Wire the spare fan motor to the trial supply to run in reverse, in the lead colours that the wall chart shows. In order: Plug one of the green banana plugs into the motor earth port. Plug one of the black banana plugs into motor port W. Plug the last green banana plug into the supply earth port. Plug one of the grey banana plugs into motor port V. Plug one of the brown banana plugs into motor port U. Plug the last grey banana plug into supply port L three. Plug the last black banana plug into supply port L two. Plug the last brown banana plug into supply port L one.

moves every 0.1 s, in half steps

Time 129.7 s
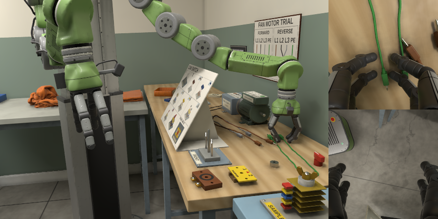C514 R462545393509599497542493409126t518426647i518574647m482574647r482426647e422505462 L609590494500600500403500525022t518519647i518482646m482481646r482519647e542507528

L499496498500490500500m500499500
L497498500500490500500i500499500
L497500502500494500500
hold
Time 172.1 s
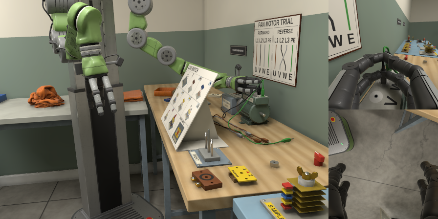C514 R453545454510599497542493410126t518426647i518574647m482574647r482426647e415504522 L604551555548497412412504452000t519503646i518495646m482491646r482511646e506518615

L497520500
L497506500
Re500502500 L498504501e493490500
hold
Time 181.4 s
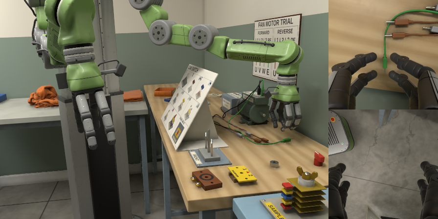C514 R463545393509600497542493410126t518426647i518574647m482574647r482426647e423504462 L606578490500600500471500596022t519519646i518481647m482481647r482518647e540498526

L491550504500496500500
L492552503
L495542504
L497528502
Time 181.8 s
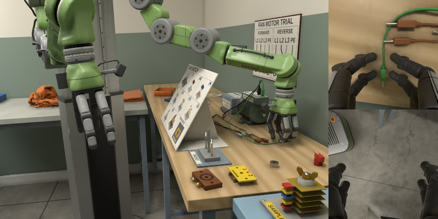C514 R463545393509600497542493410126t518426647i518574647m482574647r482426647e423504462 L605589490499600500470500595022t519519646i518481647m482481647r482518647e541501525

L498510501
hold
hold
Lt500495500i500505500m500505500r500495500
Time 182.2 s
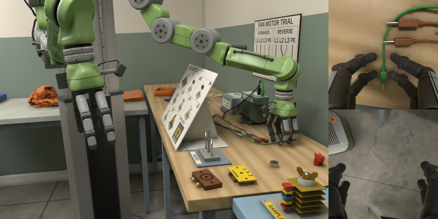C514 R463545393509599497542493410126t518426647i518574647m482574647r482426647e423504462 L605590490500600500470500595022t519519646i518481646m482482646r482518647e541501525

hold
Lt500495500r500495500
Lt500495500i500505500m500505500r500495500
Lt500495500i500505500m500505500r500495500
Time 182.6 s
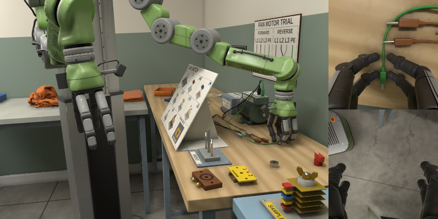C514 R463545393509600497542493410126t518426647i518574647m482574647r482426647e423504462 L605590490500600500470500595009t519512647i518487647m482487647r482514647e541501525

Lt500495500m500505500r500495500
Lt500495500i500505500m500500499r500499500
Lt500495500i500505500m500500499r500500499
Lt500495500i500505500
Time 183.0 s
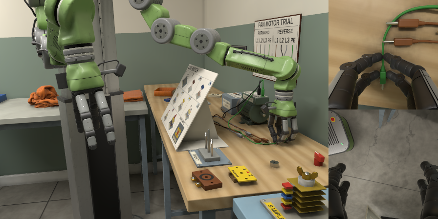C514 R463545393509599497542493410126t518426647i518574647m482574647r482426647e423504462 L605590490500600500470500595000t519507647i518491647m482487647r482513647e541501525

Lt500495500i500505500
Lt500494500i500506500
L497502502t500494499i500507499
Lt500496498i500504498r500499500
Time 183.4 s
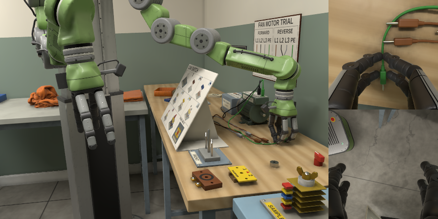C514 R463545393509599497542493410126t518426647i518574647m482574647r482426647e423504462 L605590490500600500470500595000t519505648i518492648m482487646r482514646e541501525

Lt500481489i500526485m500523489r500477489
Lt500468478i500543467m500541473r500459473
Lt500460467i500553450m500550457r500450457
Lm500549458r500451458
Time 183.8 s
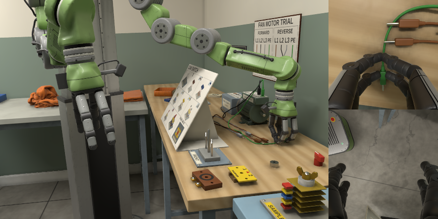C514 R463545393509600497542493410126t518426647i518574647m482574647r482426647e423504462 L605590490500600500470500595000t519501646i518494647m482490645r482510645e541501525

Lt500463470r500452459
L498496497500498497500m500548459
L501490484498498494500
L505464469495500489500i500551451
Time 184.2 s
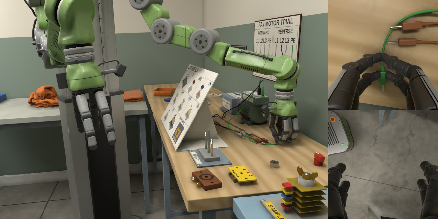C514 R463545393509600497542493410126t518426647i518574647m482574647r482426647e423504462 L605589489502600499469501595000t519501646i518493647m482489645r482510645e540501525

L505430456491500482500
L504402458488500474500
L497388475489500471500
L495382496490500473500e445512526
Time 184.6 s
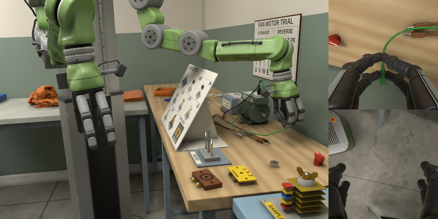C514 R463545393509600497542493410126t518426647i518574647m482574647r482426647e423504462 L607571481518598492470513595000t519501646i518493647m482489645r482510645e530503527

L495384514488500474500
L495388526488500474500
L494394542491500474500
L493400558492500479500
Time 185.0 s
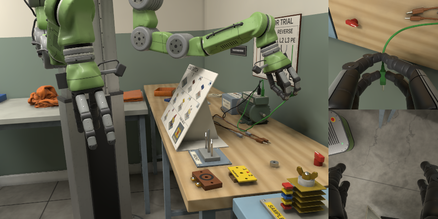C514 R463545393509600497542493410126t518426647i518574647m482574647r482426647e423504462 L606545487539591484475527593000t519501646i518493647m482489645r482510645e519505535

L490412574494500485500
L491434579496500491500
L493462575499500496500
L495486554
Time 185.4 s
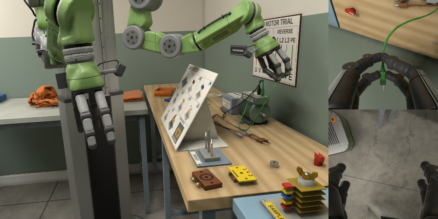C514 R463545393509599497542493410126t518426647i518574647m482574647r482426647e423504462 L605533500544588481477532592000t519501646i518493647m482490645r482510645e512505543

L497498527
hold
hold
hold
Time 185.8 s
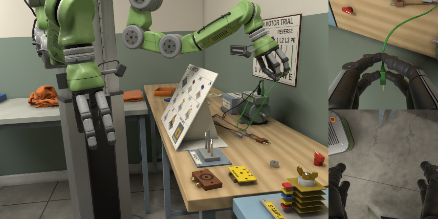C514 R463545393509600497542493410126t518426647i518574647m482574647r482426647e423504461 L605533503544588482477531592000t519501646i518493647m482490645r482510645e511505545

hold
hold
B495501499
L498498501 B482502496
B466504492
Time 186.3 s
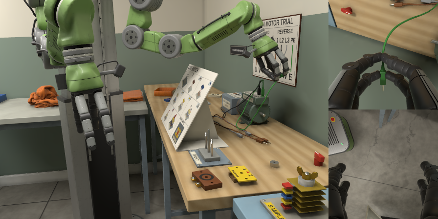C514 R462546394509600497542493409126t518426647i518574647m482574647r482426647e421504464 L604534503544588482477531592000t519501646i518493647m482490645r482510645e509505547

B453506490
B446508488
B444508488
B448507489
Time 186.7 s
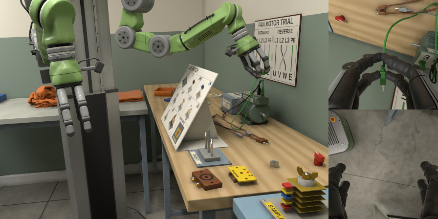C514 R445544415510599496539492408126t518426647i518574647m482574647r482426647e408504484 L591532520544588480480531593000t519501646i518493647m482490645r482510645e499505564

L506506491500500500500 B458505491
B473503493
B489501497
hold
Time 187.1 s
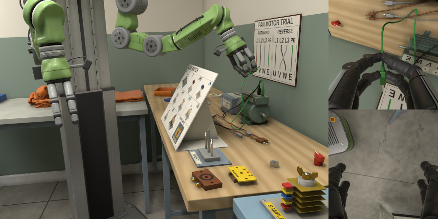C514 R436544426510599496537492407126t518426647i518574647m482574647r482426647e401504495 L584533528543587478482532593000t519501646i518493647m482490645r482510645e493505573

hold
hold
hold
hold
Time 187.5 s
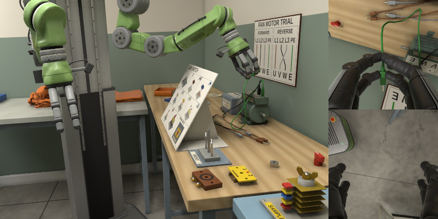C514 R437546423509600497537493407126t518426647i518574647m482574647r482426647e401504495 L585534525543588479482531593000t519501646i518493647m482490645r482510645e493505573

hold
hold
hold
hold
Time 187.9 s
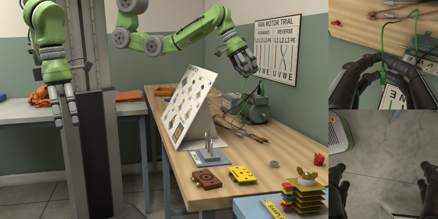C514 R437545425509599496537493407126t518426647i518574647m482574647r482426647e401504495 L585533527543588479482531593000t519501646i518493647m482490645r482510645e493505573

hold
hold
hold
hold
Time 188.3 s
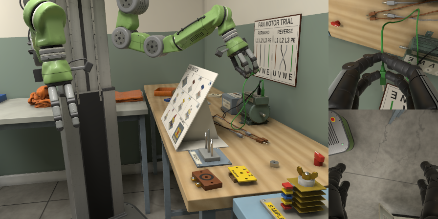C514 R437545424509600496537493407126t518426647i518574647m482574647r482426647e401504495 L585533526543588479482531593000t519501646i518493647m482490645r482510645e493505573

hold
hold
hold
L489492513494498509500
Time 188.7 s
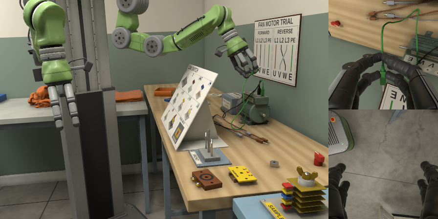C514 R437545424509600496537493407126t518426647i518574647m482574647r482426647e401504495 L585533526543588479482531593000t519501646i518493647m482490645r482510645e493505573

L478484531489494518500e502490513
L470478554479486528500e508492521
L469476570473480537500e512492526
L472478577470474540500e515492531
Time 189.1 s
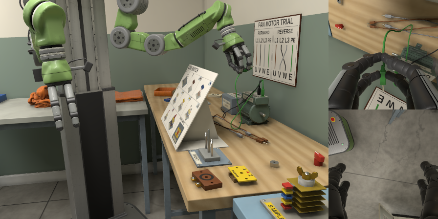C514 R437545424509599496537493407126t518426647i518574647m482574647r482426647e401504495 L579530536529591470467539586000t519501646i518493647m482490645r482510645e494503577

L480482581468470538500e514494532
L488492581469466535500e512498533
L495498581469464532500e509502533
L499504580471460529500
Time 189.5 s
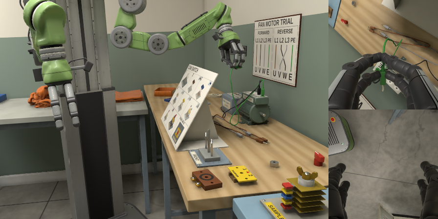C514 R437545424509600496537493407126t518426647i518574647m482574647r482426647e401504495 L576528552515587454438545565000t519501646i518493647m482490645r482510645e496503585

L502506580471460524500
Re502498499 L505508578470458520500e494514532
L510512575467456516500
L513516572468456514500
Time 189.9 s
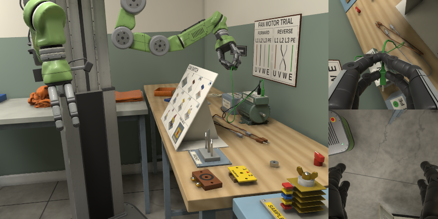C514 R437545425509600496537493407126t518426647i518574647m482574647r482426647e401504495 L578529568519578440416545532000t519501646i518493647m482490645r482510645e494505591

L515518568468456511500
L516520565468456506500
L518522561466456505500
L518522559465456503500
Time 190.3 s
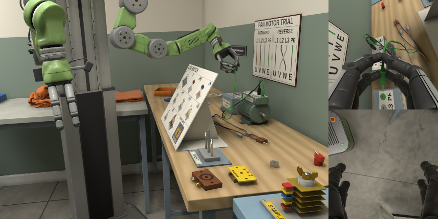C514 R437545425509600496537493407126t518426647i518574647m482574647r482426647e401504495 L582533581535563431409542493000t519501646i518493647m482490645r482510645e491509596

L519524556464456502500
L518526551463456497500
L519528546462458496500
L518530539462460496500
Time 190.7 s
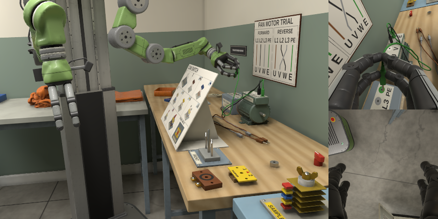C514 R437545425509600496537493407126t518426647i518574647m482574647r482426647e401504495 L587538592557544430418534455000t519501646i518493647m482489645r482510645e486515597

L519532533461460494500
L519534526460462492500
L519536519458462491500
L520538507457464489500
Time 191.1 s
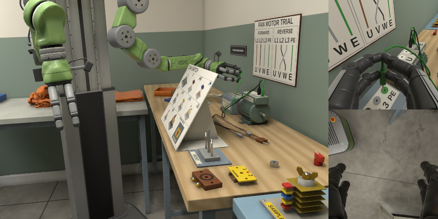C514 R437545425509600496537493407126t518426647i518574647m482574647r482426647e401504495 L593545598577521439436519426000t519501646i518493647m482489645r482510645e481521595

L522540499457466489500
L517536493463472490500
L513528491474480492500
L507514492486490495500
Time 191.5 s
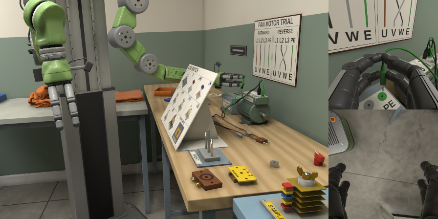C514 R437545424509600496537493407126t518426647i518574647m482574647r482426647e401504495 L597552598588502453453502412000t519501646i518493647m482489645r482510645e478526592

hold
L497498500
hold
hold
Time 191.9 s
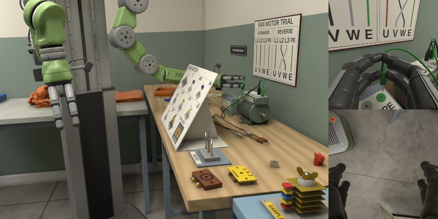C514 R437545425509600496537493407126t518426647i518574647m482574647r482426647e401504495 L598553598589500454454500411000t519501646i518493647m482489645r482510645e478526592

hold
hold
L497504502
L496510505502500499500
L496514505504500499500
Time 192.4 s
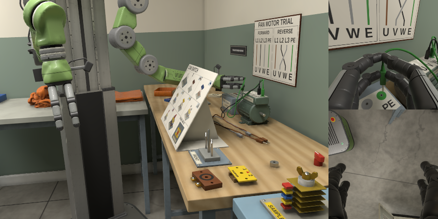C514 R437545424509600496537493407126t518426647i518574647m482574647r482426647e401504495 L597554598589500454454501411000t519501646i518493647m482489645r482510645e478527592

L498514504
L500512503502500499500
L503510500
L503508498
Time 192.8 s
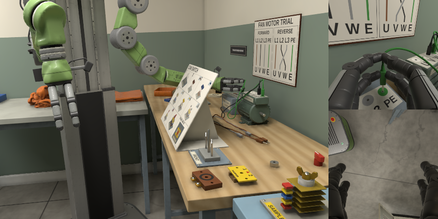C514 R437545425509600496537493407126t518426647i518574647m482574647r482426647e401504495 L598557598589500454454502411000t519501646i518493647m482490645r482510645e480527593

L503506498
L502506499
L502506499
L498506501
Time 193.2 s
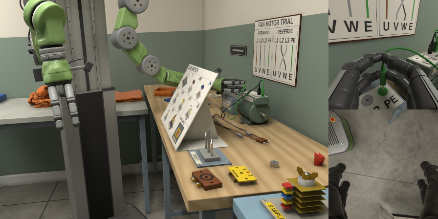C514 R437545425509600496537493407126t518426647i518574647m482574647r482426647e401504495 L599559598589500454454502411000t519501646i518493647m482489645r482510645e481528593

L492506503
L491506504
L492510503
hold
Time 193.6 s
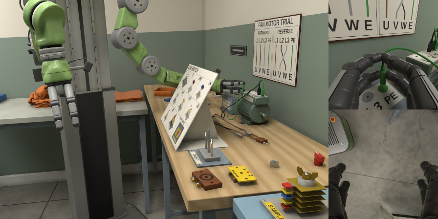C514 R437545424509599496537493407126t518426647i518574647m482574647r482426647e401504495 L598559598589500454454503411000t519501646i518493647m482489645r482510645e481528593

hold
L497506502
hold
L497508502
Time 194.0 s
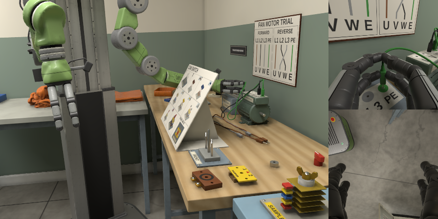C514 R437545424509599496537493407126t518426647i518574647m482574647r482426647e401504495 L598559598589500454454503411000t519501646i518493647m482489645r482510645e481528593

L496514501
L496522501
L497528500
L498530501
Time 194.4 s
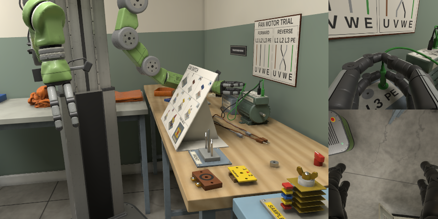C514 R436545424509599496537493407126t518426647i518574647m482574647r482426647e401504495 L597561598589499454454503411000t519501646i518493647m482490645r482510645e481528594

L497538500
L499542498
L502536499
L500538500
